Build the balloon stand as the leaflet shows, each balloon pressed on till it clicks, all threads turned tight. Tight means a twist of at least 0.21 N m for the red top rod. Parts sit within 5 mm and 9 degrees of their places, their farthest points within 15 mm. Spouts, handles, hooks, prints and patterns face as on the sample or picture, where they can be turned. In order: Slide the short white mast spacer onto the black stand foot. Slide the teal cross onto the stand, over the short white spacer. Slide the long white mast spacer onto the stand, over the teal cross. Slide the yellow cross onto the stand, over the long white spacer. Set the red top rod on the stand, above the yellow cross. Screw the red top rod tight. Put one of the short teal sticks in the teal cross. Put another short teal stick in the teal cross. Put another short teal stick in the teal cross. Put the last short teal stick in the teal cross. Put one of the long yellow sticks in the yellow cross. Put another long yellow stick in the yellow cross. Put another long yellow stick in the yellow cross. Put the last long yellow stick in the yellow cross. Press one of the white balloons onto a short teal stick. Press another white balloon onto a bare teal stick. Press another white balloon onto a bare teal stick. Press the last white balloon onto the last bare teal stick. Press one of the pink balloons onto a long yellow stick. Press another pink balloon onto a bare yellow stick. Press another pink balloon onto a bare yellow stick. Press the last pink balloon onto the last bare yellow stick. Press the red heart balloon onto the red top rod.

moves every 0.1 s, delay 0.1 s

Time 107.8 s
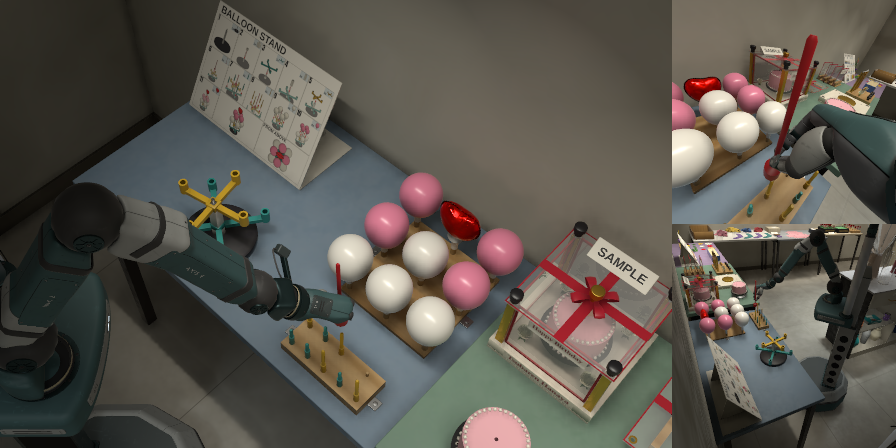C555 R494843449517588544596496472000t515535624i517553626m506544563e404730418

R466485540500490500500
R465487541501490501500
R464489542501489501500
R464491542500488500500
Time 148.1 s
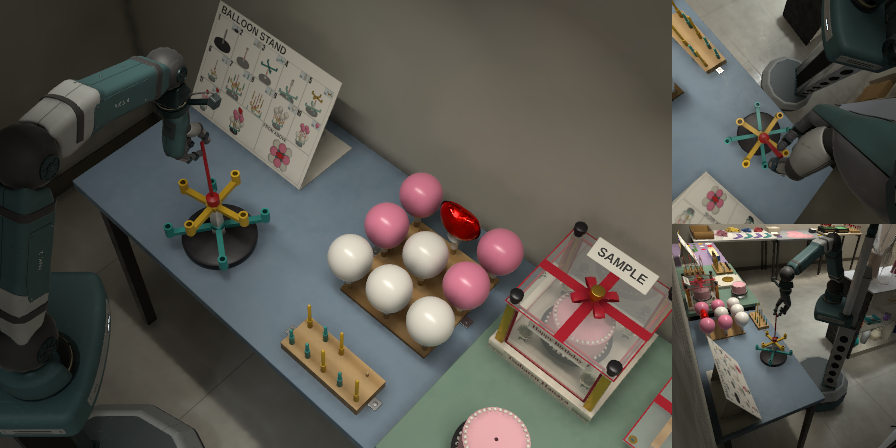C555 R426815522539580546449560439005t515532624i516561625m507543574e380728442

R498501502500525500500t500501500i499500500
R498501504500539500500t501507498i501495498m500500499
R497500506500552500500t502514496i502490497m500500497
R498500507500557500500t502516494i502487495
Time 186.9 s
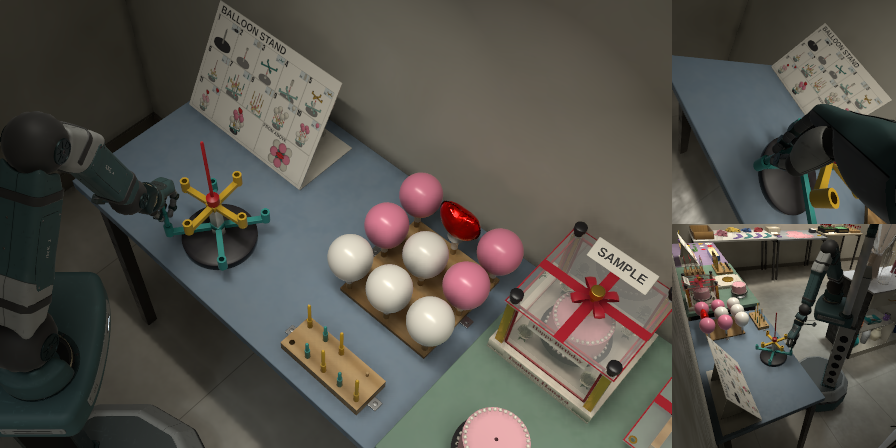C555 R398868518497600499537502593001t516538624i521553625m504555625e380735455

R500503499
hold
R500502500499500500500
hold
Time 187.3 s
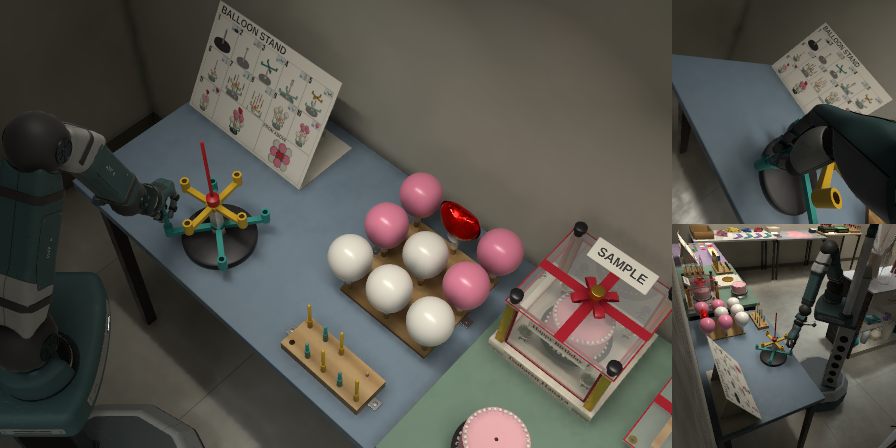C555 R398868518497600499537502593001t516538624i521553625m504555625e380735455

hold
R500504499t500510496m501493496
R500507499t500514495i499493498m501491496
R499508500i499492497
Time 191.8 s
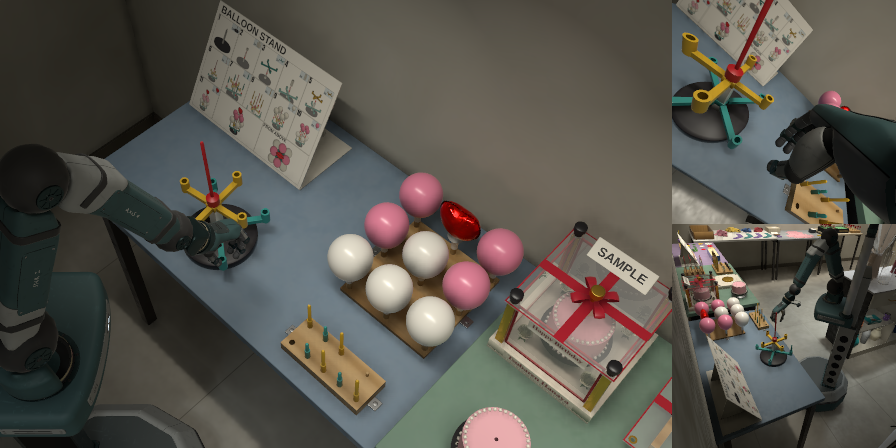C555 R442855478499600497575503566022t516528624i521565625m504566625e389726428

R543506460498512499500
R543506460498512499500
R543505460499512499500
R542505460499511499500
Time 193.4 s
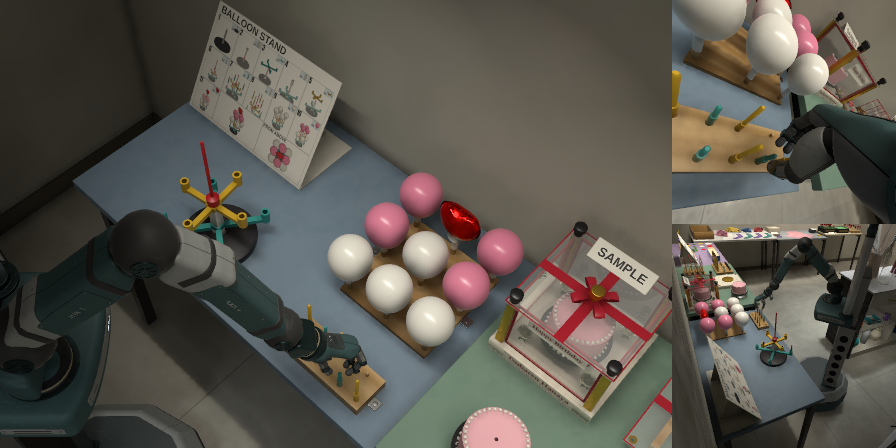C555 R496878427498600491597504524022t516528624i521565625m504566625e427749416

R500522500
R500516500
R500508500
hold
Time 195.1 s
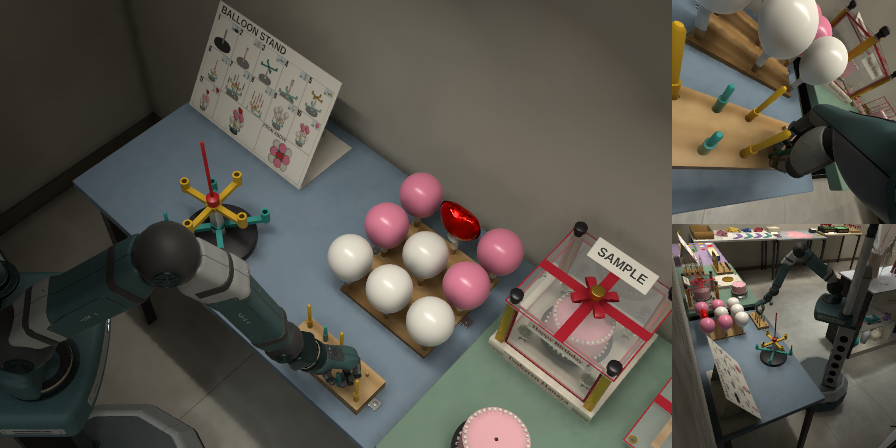C555 R496886427499600491597503524006t515535624i522557625m504554626e431754416

Rt501508497i499497498m501496498
Rt501508498m500497499
hold
Rt500506499i500496499
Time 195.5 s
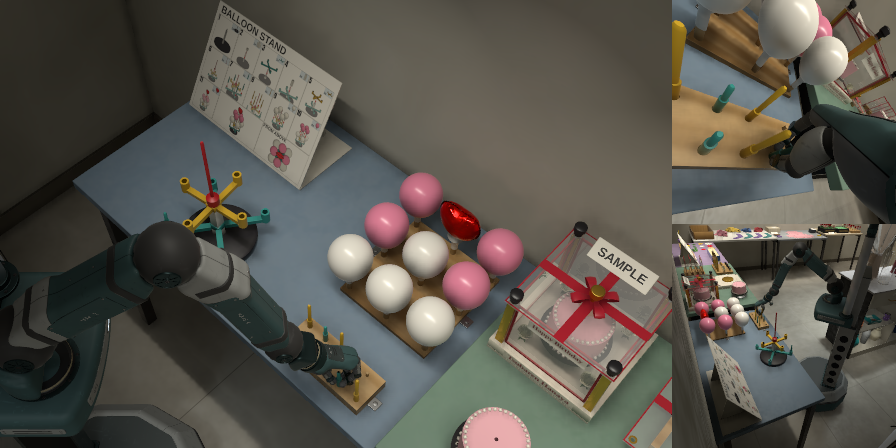C555 R496886427499600491597503524004t516536624i521558625m504553625e431754416

hold
hold
hold
R500494500
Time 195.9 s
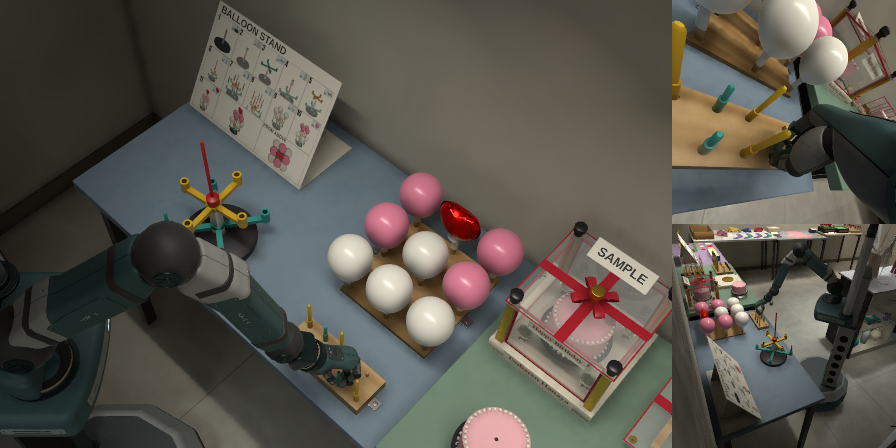C555 R496886427499600491597503524003t516537624i521558625m504553625e431754416

R500487500
R500481500
R499477500
R499468503
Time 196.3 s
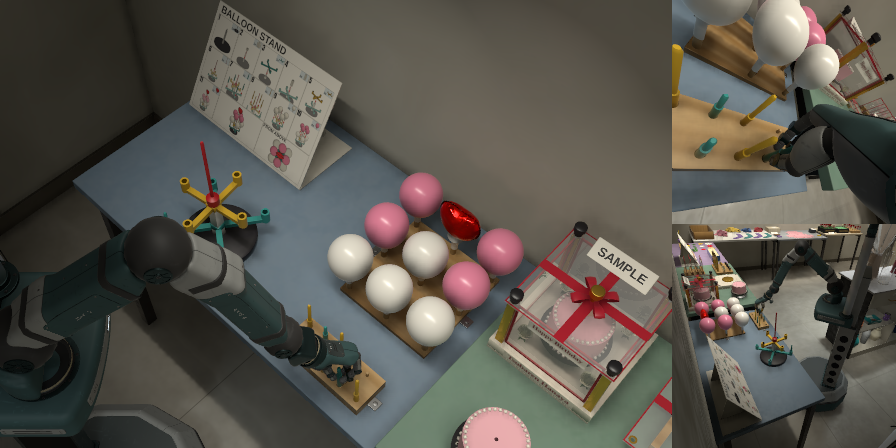C555 R496877427499600491597503524003t516537624i521558625m504553625e427748416

R498459508500498500500
R495454517500496500500t499505498
R492454525500495501500
R491457534500493501500
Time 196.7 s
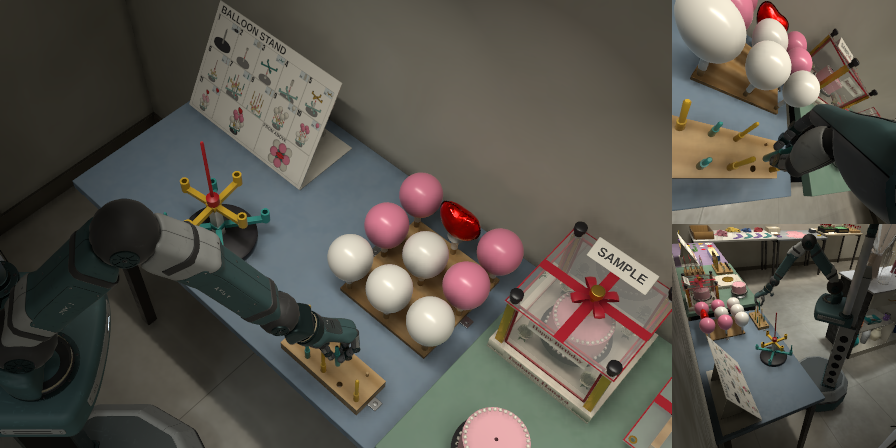C555 R494858435499600491595503530003t515537624i521557625m504553625e415737417

R489463540500491500500t500507498i499495498
R487470546500490500500t500508497i499494498
R486475549501490500500m501497498
R485479552501489500500t500509497i500493498
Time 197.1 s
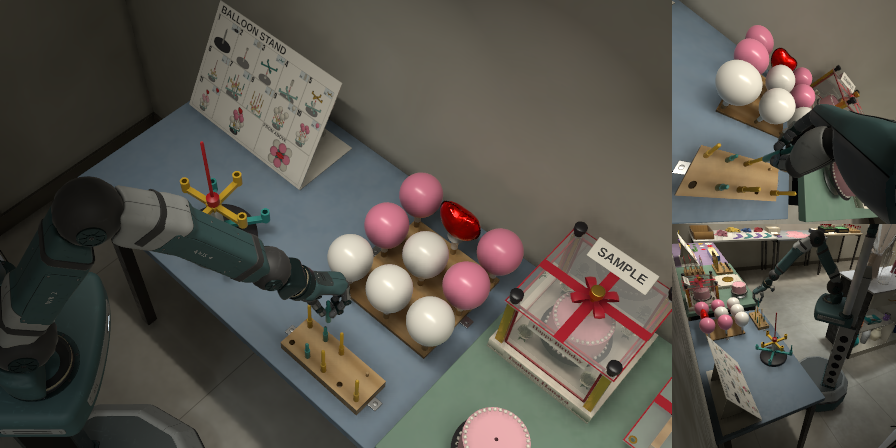C555 R489846452501600491591503542003t515537624i521557625m504553625e404731421

R485482554500489500500
R484486555500489500500
R483488555501489500500
R482489555501489500500
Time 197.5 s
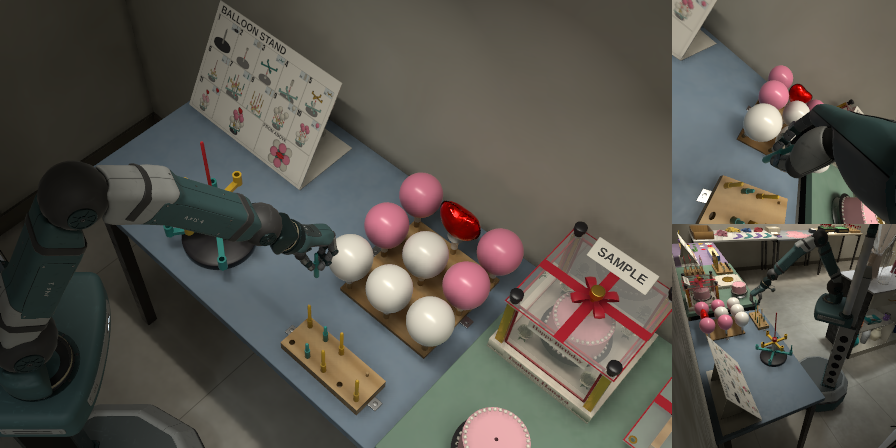C555 R483840474503600491582503557003t515537624i521557625m504553625e400730427

R480489555500489500500
R478489554500489501500
R475489553501489500500
R472489551501489500500
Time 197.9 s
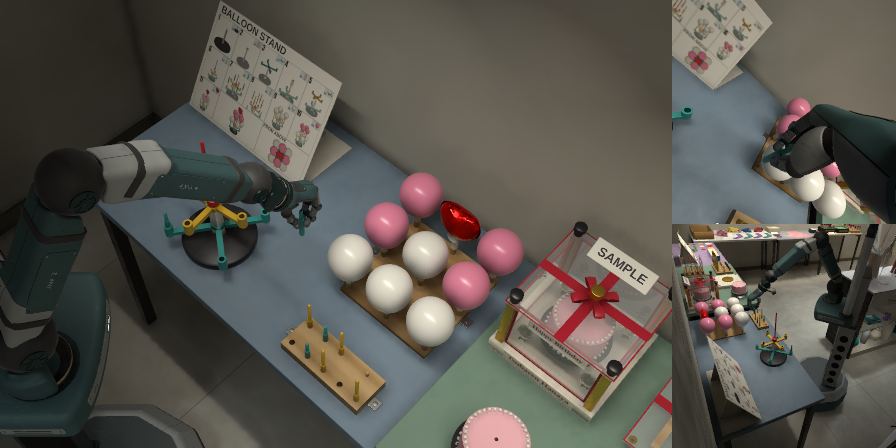C555 R474835497504600492572503570003t515537624i521557625m504553625e397731434

R469488548501490500500
R466488546501490500500
R462488544501489500500
R459489541500489500500
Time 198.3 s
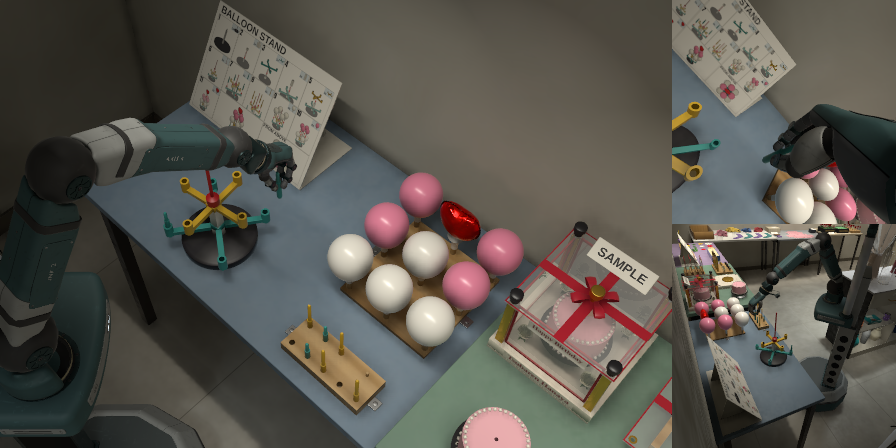C555 R461830516505600493560502580003t515537624i521557625m504553625e392731439

R457490538500490500500
R456494537501490500500
R454499537501490500500t500507498i499495498m500497499
R455506537500490501500t501508498i499494498
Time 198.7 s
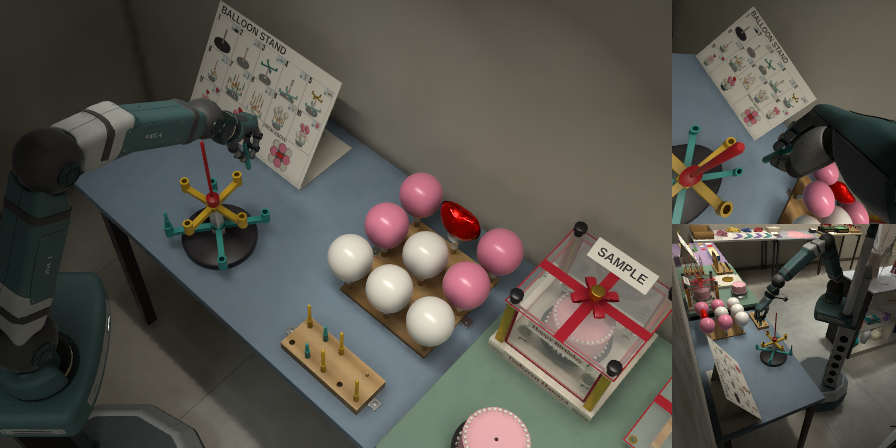C555 R440828534506600495544502590003t515537624i521557625m504553625e387731443

R457514536500490501500
R462524531501491500500
R467533526501493500500
R473542521501494500500
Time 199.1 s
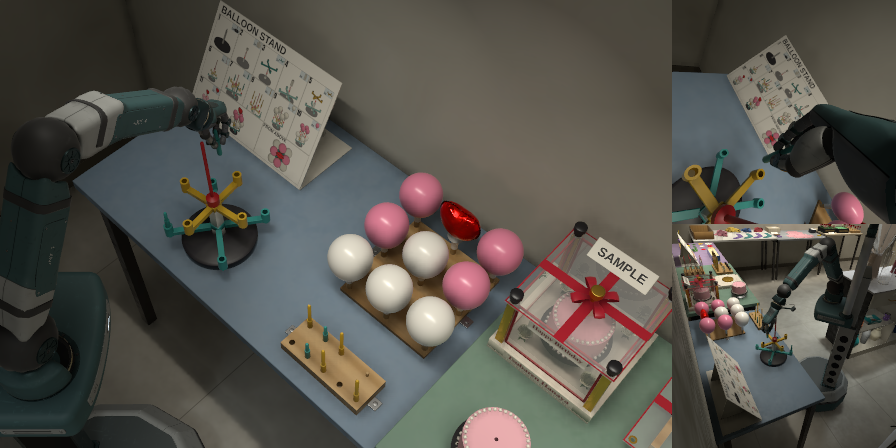C555 R427837545506600495534502594003t515537624i521557625m504553625e385735453

R480548516500496500500
R487549510500498500500
R493545505501499500500
R496534502
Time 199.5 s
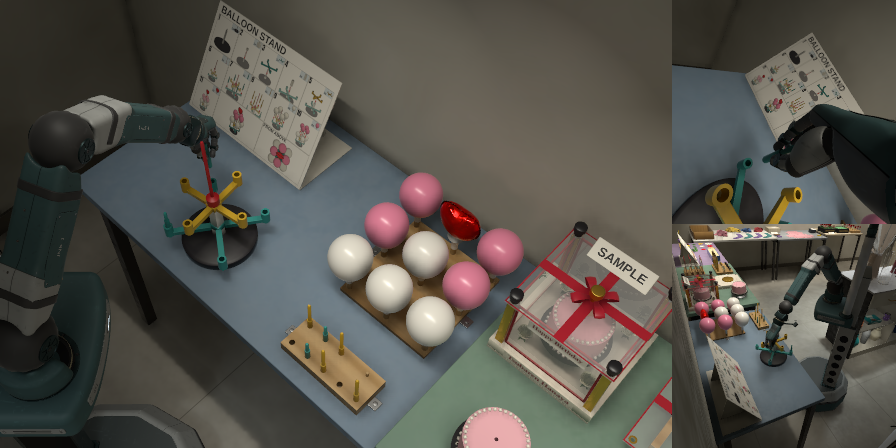C555 R421859550506600496530502595003t515537624i521557625m504553625e387744464

R498521500t500505498i500495498m500498499
R499509500500500500500
hold
R500500500i499496499
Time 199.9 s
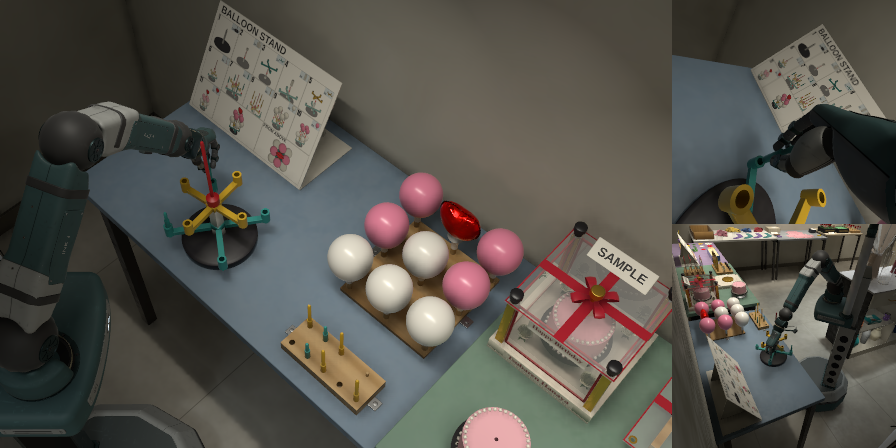C555 R420863550506600496530502595003t515537624i522556625m504553625e388747466

hold
hold
hold
R501499499
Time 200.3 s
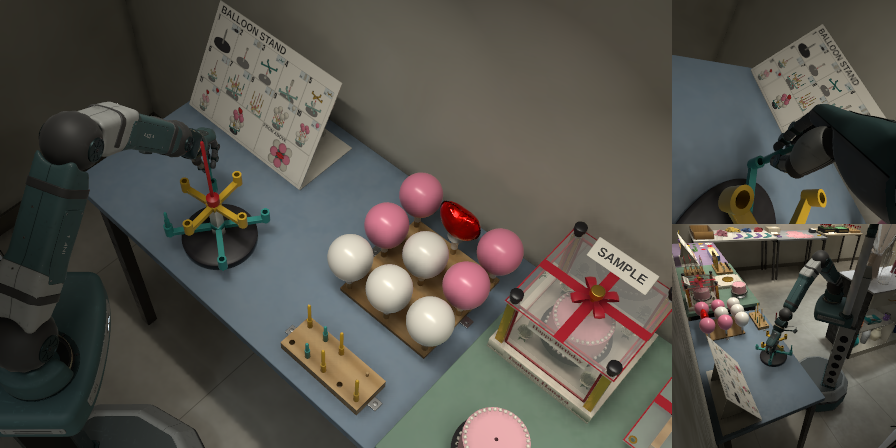C555 R420863550506600496530502595003t515537624i521557625m504553625e388747466

hold
hold
hold
R501503500502501500500
R501506501503502500500
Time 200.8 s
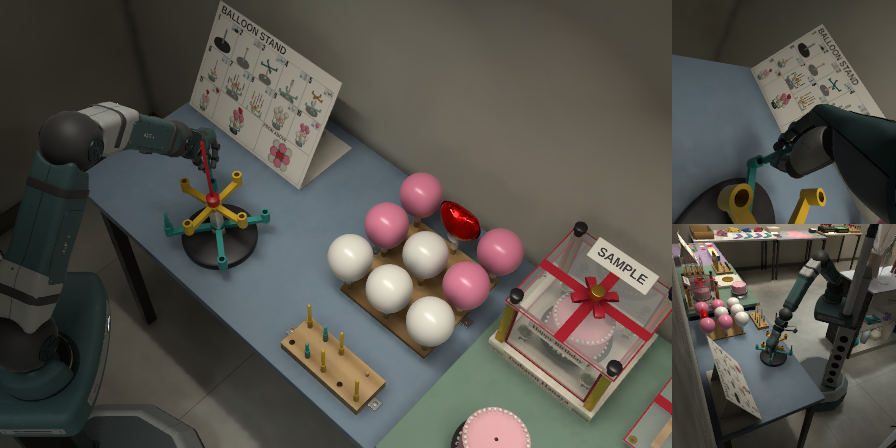C555 R421863550507600496530501595003t515537624i521557625m504553625e388747466

R501507500502502501500
R500507500
R500506500500500500500
R500506500
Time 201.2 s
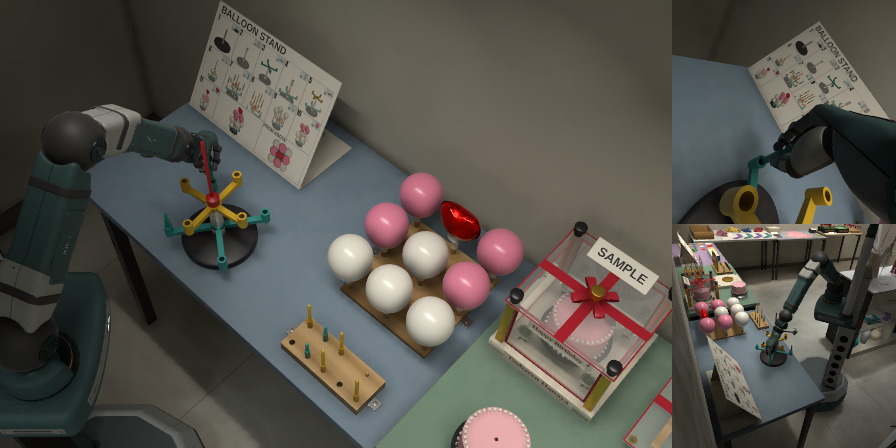C555 R421866550506600499532500595003t515537624i521557625m504553625e389749468

R500505500
R500504500
R500503500
hold
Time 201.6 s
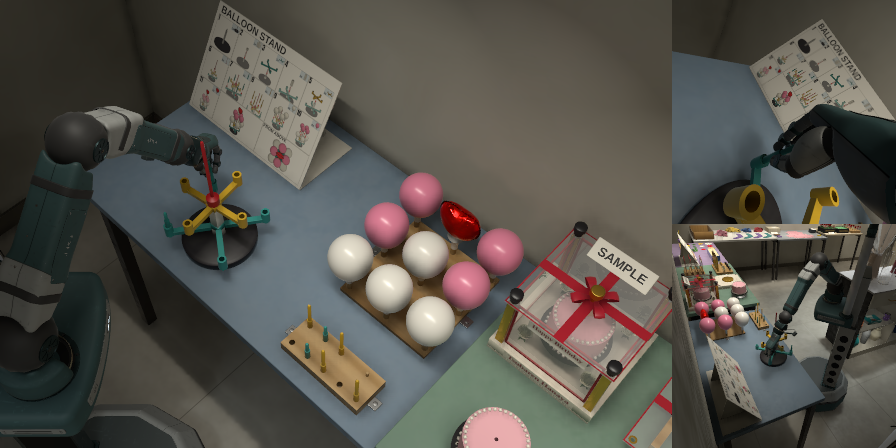C555 R421868550506600499532499595003t515537624i521557625m504553625e389750468

Rt501507499i500494498m500498500
Rt501508498
Rt501511497i499492497m500497499
R500504499t501514495i499490496m501496498
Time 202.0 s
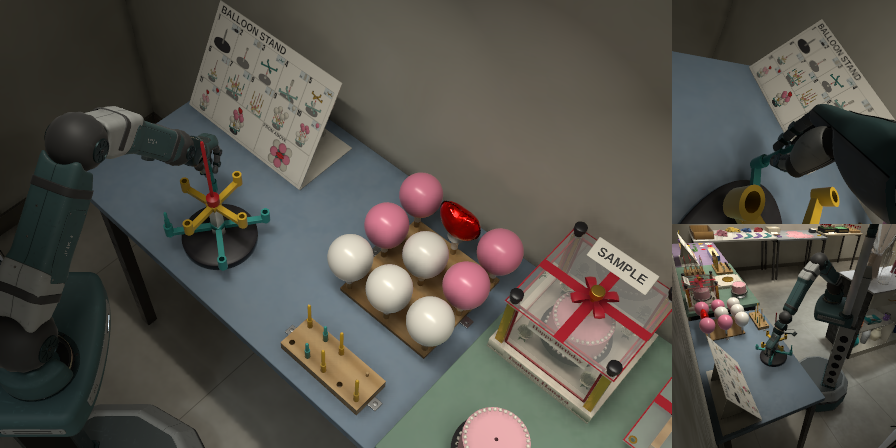C555 R421868550506600499532499595002t515537624i521556625m504552626e389750468

R500507499t501514495i499489496
R500509499t501515495i499488496m501495498
R500510499
R500510499
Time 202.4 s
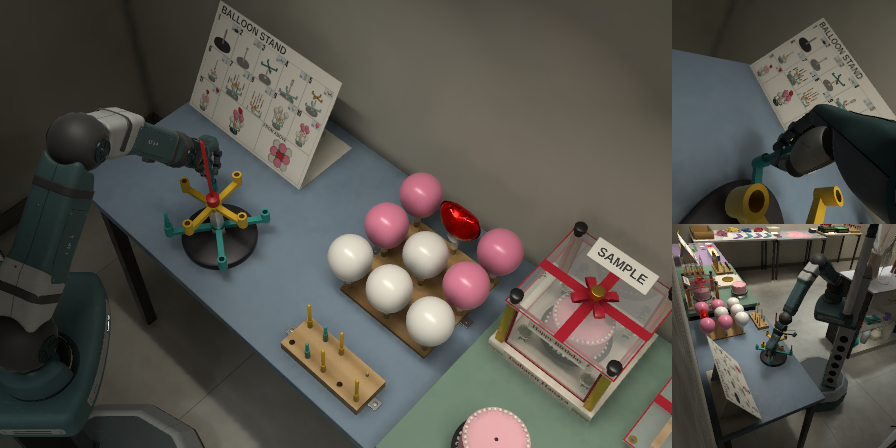C555 R421870550506600499532499595001t515538624i522556625m504552626e389751469

R500511499t502515495
R500512499
R499512499
R499512498
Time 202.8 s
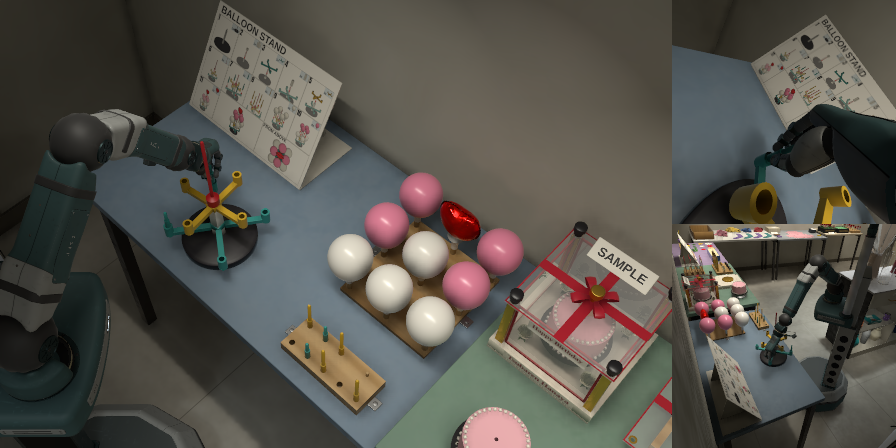C555 R421873550506600499532499595001t515538624i522556625m504552626e390753470

R500511498
R500509498
hold
hold
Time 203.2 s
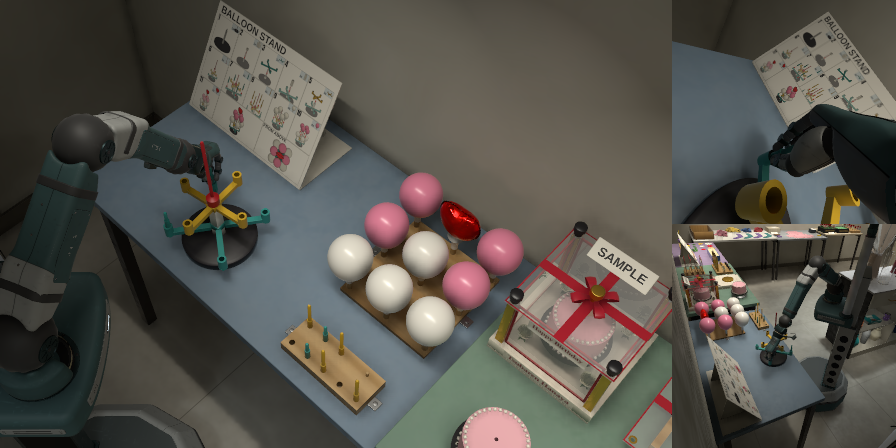C555 R421875550506600499532499595001t515538624i522556625m504552626e390754471

R499504499t501511496i499492496m500496498
R500503499t500504499i500497499m500499499
R500503499t500499500i500501500m500501500
R500501499t500497500i500503500m500503500
R499496499t500495500i500505500m500505500
R500490499t500489500i499510500m500515500
R500480500t500493500i499509500m500515499
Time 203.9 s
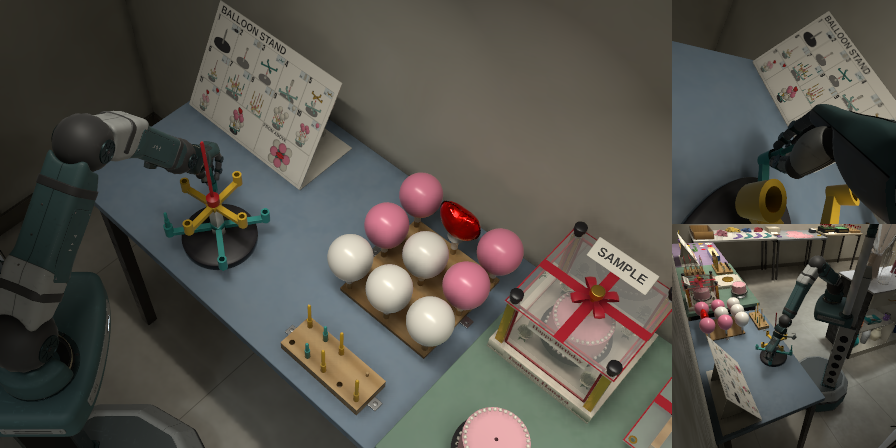C555 R421874550506600499532499595010t515533624i522560625m504557626e390753470

R500474500i499504500m500509499
R500477500m500501500
R500485499m500498500
R500493500
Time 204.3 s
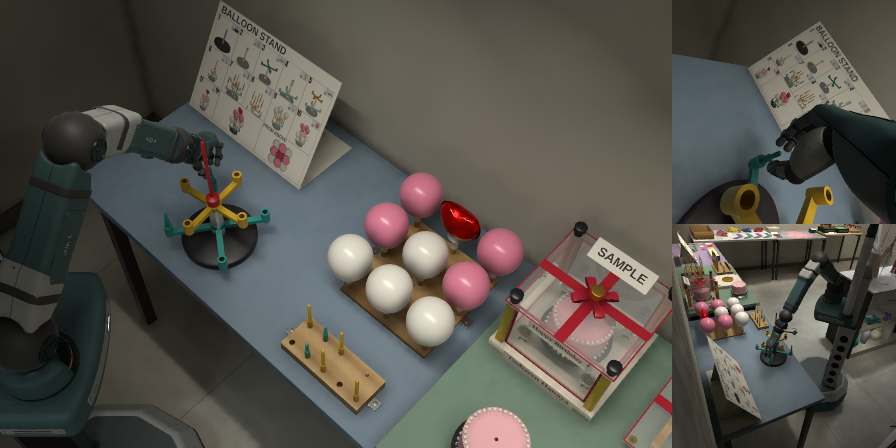C555 R421864550506600499532499595025t515527624i521566625m504568625e388747466

Rm500499500
hold
hold
R500493499
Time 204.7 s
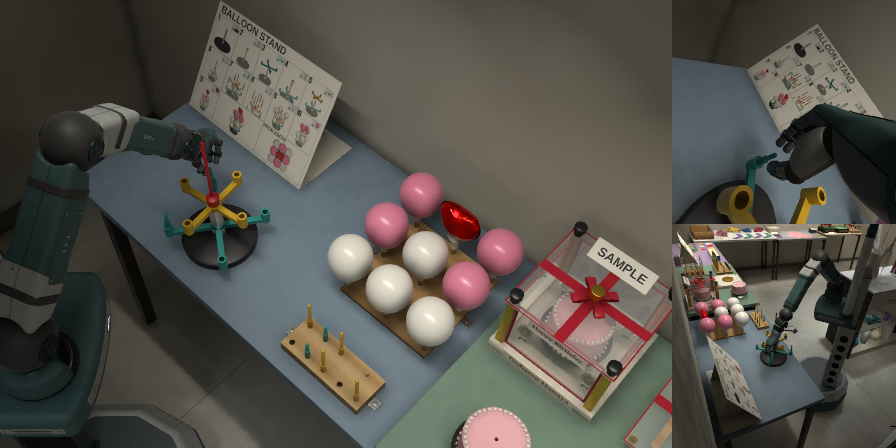C555 R421863550506600499532499595024t515527624i521566625m504566625e388747466

R500485499
R500472499
R501461499
R503451499
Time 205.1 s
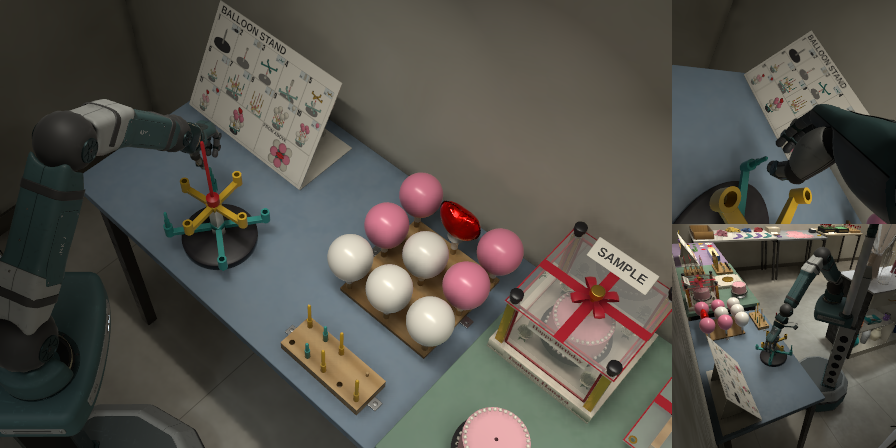C555 R421852550506600499532499595024t515527624i521566625m504566625e386742461

R504447497500501500500
R506446495
R509446494500502500500
R512447493499502500500
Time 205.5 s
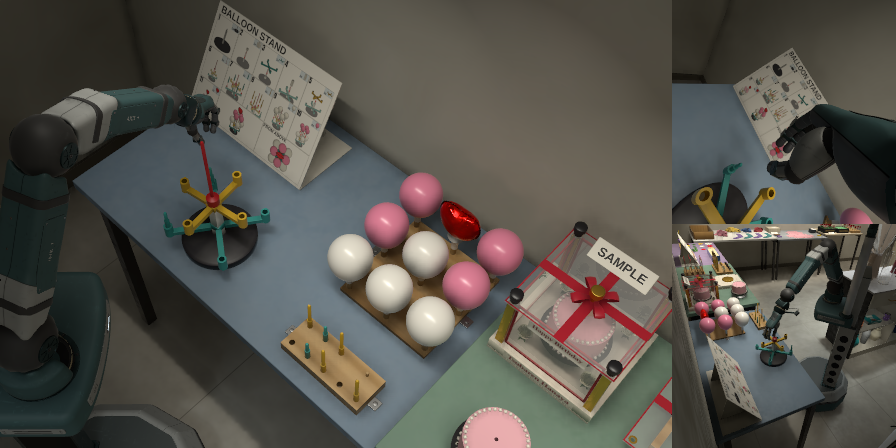C555 R424829548506600499534499594024t515527624i521566625m504566625e382733450

R516449490499503500500
R520451487499503499500
R525454484499504499500
R531461480499505499500
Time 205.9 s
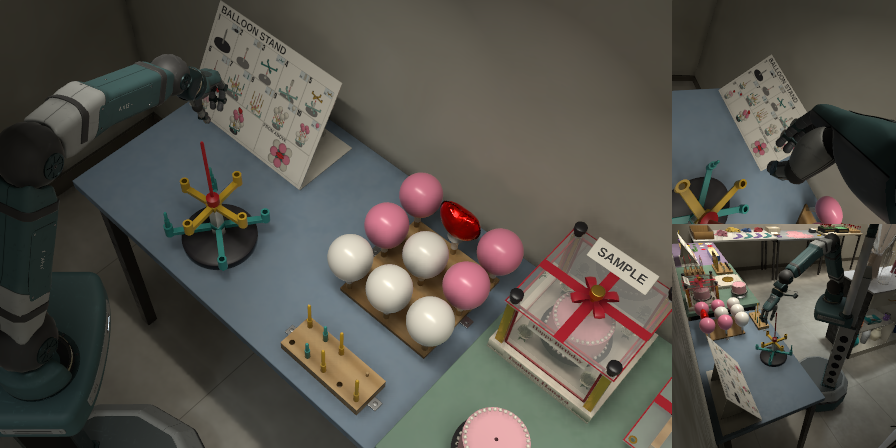C555 R432808543507600497538500592024t515527624i521566625m504566625e381728442

R537469476499507499500
R542479473499508499500
R545488471499508499500
R547497470499508499500
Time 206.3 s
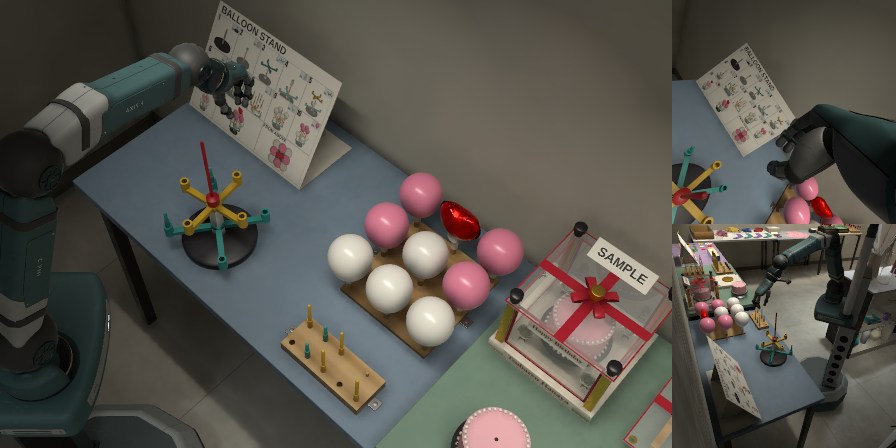C555 R449798532508600496548500588024t515527624i521566625m504566625e384727437

R547505468498508499500
R544510466498507499500
R540513463499507498500
R533513457499508498500
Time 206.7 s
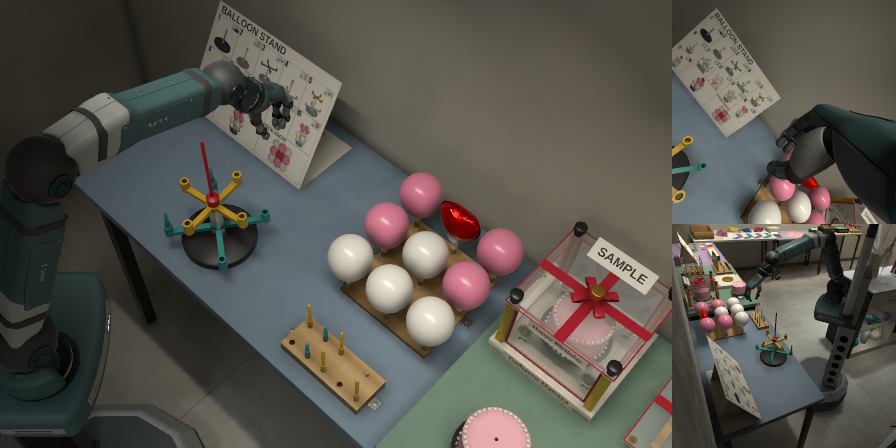C555 R467801518509599492558501582024t515527624i521566625m504566625e389728434

R527513452499508499500
R522513449498508499500
R518514448498508499500
R516516448498508499500
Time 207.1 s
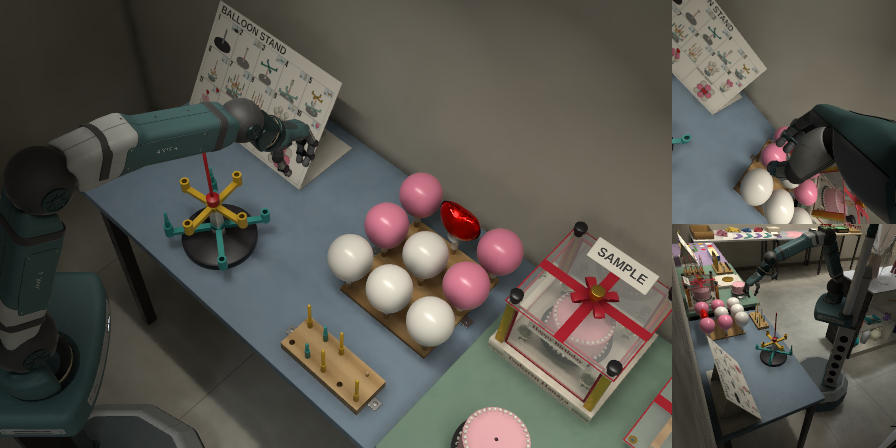C555 R476807497509599490567502574024t515527624i521566625m504566625e389726428

R515519449498508499500
R514524451498508500500
R514528453498507500500
R513533456499507499500
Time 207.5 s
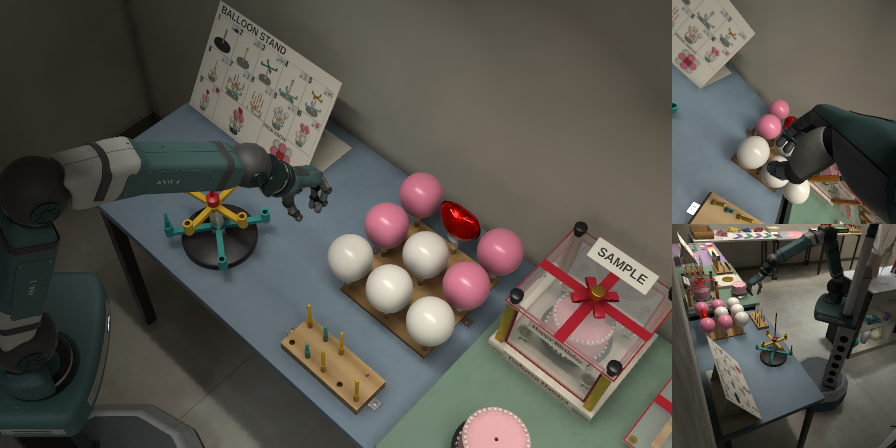C555 R482817477508599487575503566024t515527624i521566625m504566625e390725423

R512537460499507499500
R511541464499506500500
R510545468499505500500
R508548473499504500500
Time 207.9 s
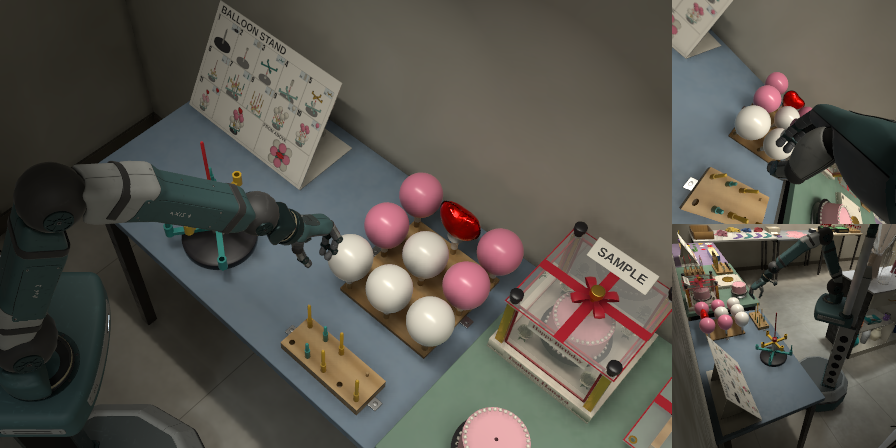C555 R486835462507599485581503559024t515527624i521566625m504566625e397728422

R506550478499504500500
R505552483
R504553487500502499500
R503553490
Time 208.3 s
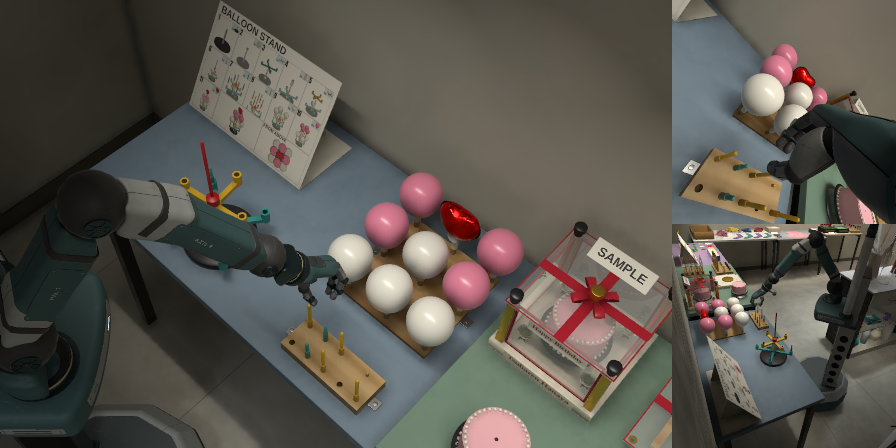C555 R488857455507598484583504555024t515527624i521566625m504566625e410735425

R501551494500501500500
R501543497
R501535498
R500529499
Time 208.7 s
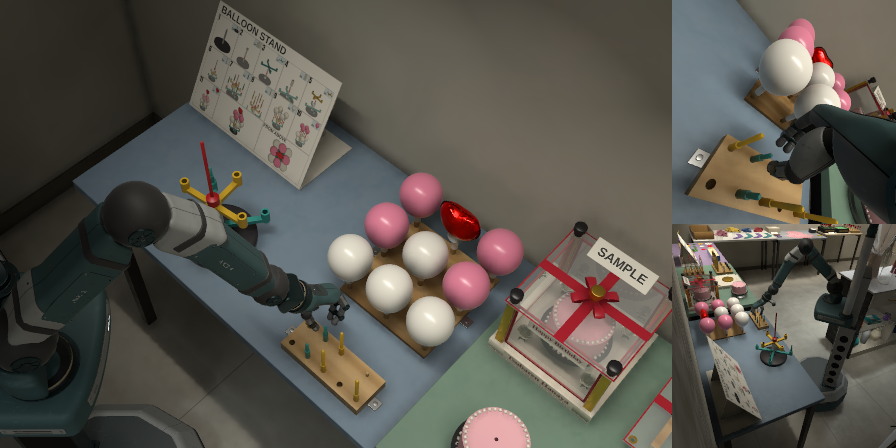C555 R489876453506598483584504554024t515527624i521566625m504566625e422746428

R500526500
R500521500
R500515500
R500508500
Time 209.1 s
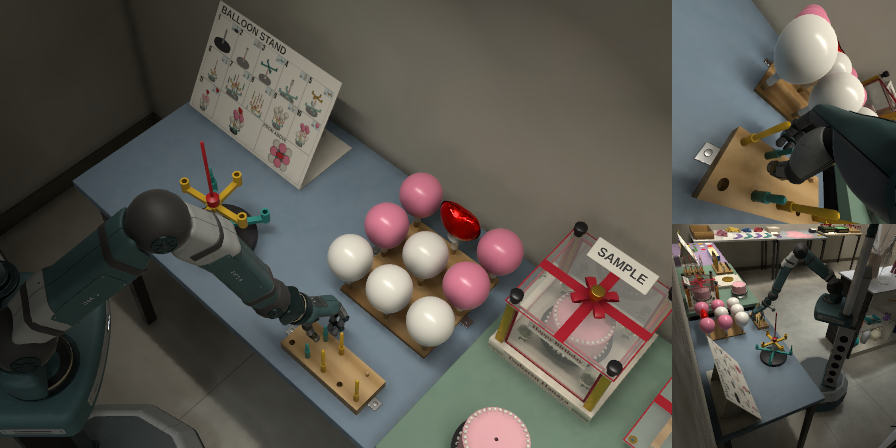C555 R489885453506598483584504554024t515527624i521566625m504566625e427753430

hold
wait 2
R499500500t500504500i500495500m500496500
R499500501
Rt500504500i500495500m500496500
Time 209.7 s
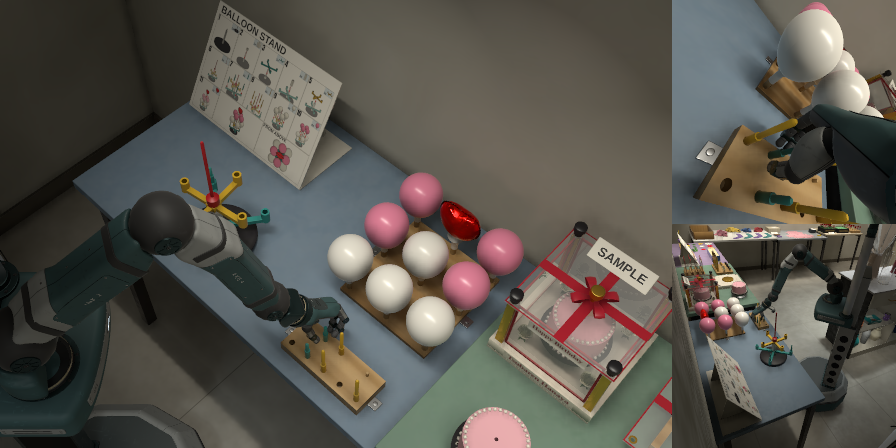C555 R489886453506598484584504554020t515529624i521564625m504564625e428753430

Rt500503500i500495500m500496500
Rt500503500i500495500m500496500
Rt500503500i500495500m500496500
Rt500503500i500495500m500496500
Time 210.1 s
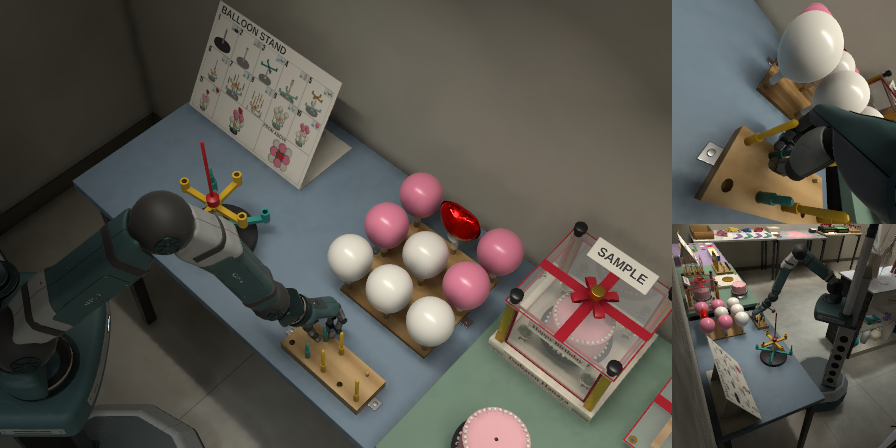C555 R489886453506598484584504554010t515533624i521558626m504559625e427753430

Rt500504500i500499499m500496500
Rt500504500i500500499m500495500
Rt500501500i500497499m500500499
Rt500504499i500493499m500499499
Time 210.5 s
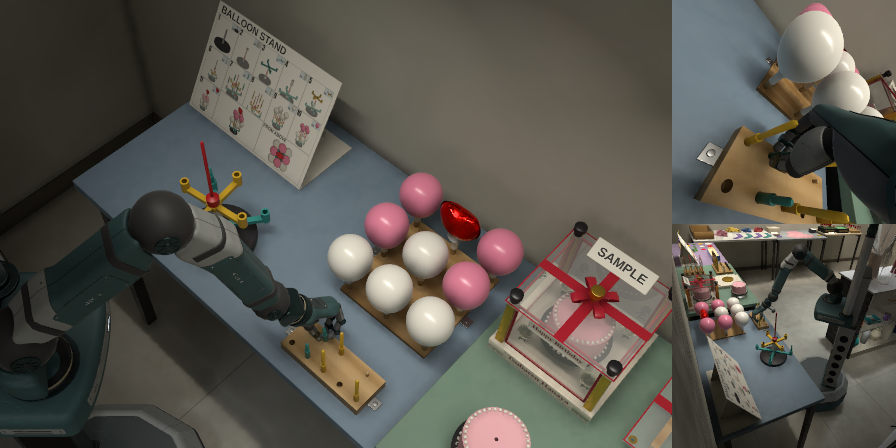C555 R489886453506598484584503554006t515535625i521557625m504556626e427753430

Rt500506497
Rt500507498i500493498m500497499
Rm500496498
hold
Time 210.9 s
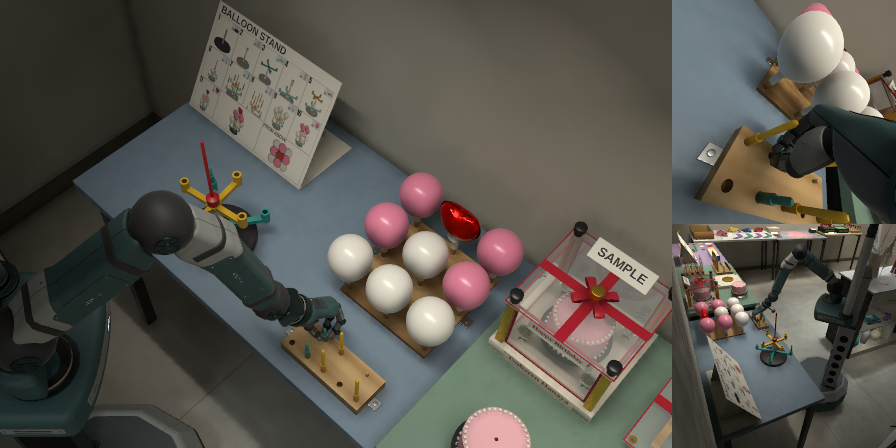C555 R489886453506598484584504554003t515537624i521553625m504557625e427753431

Rt501506498i499497499
Rt501507498i499497499m501496499
R500499500
R500494500i500496498m501495498
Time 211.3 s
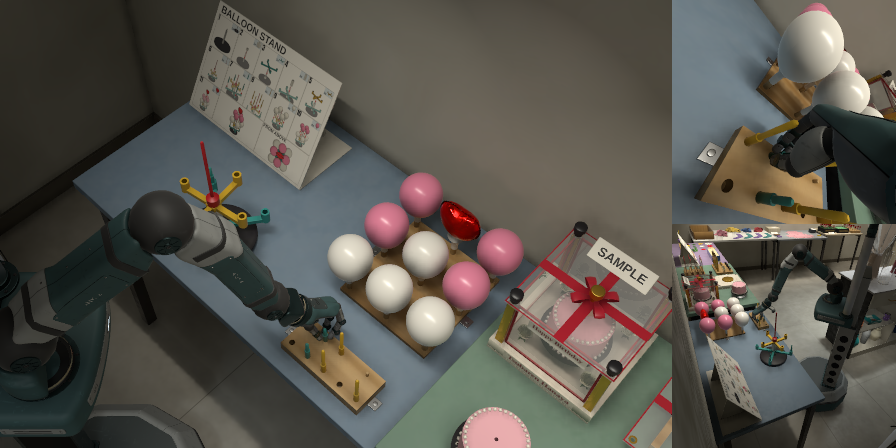C555 R489886453506598484584504554002t515537624i521553625m504557625e427753430

R499488500i500495499
R499483499
R500478500t500508498m500495498
R500470501
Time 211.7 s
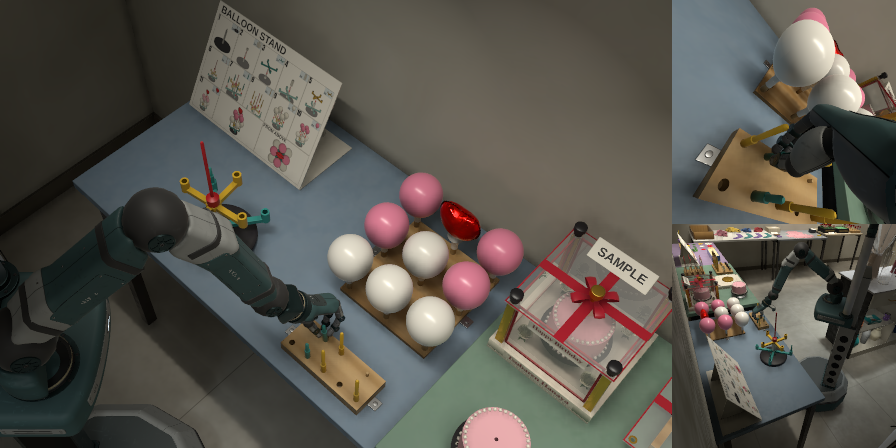C555 R488881453507598484584503554002t516537624i522552626m505556625e424748429

R498462504500499500500
R495456510500498500500
R492453517500496501500
R488456525500495501500
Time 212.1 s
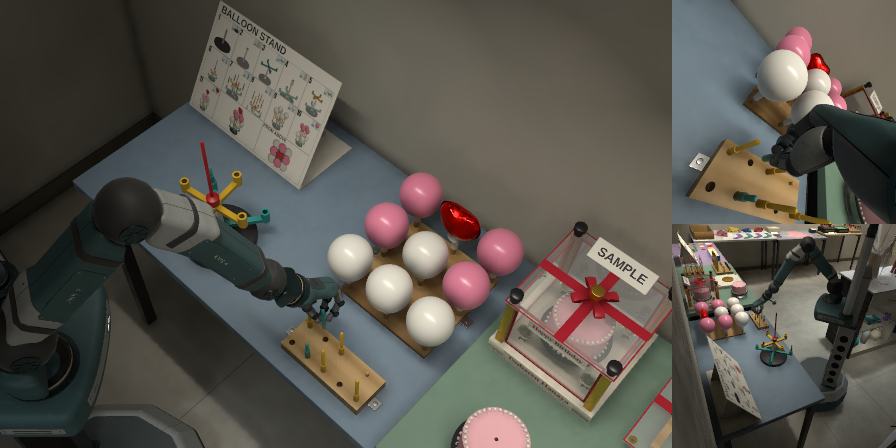C555 R487864456507598484583503556002t516537624i522552626m504556625e412737427

R484461533501493500500t501509497i499496498m500494498
R481469540501492500500t501510497i499495498
R479477544501491501500t501511496i499494498m500493497
R478485547501490501500
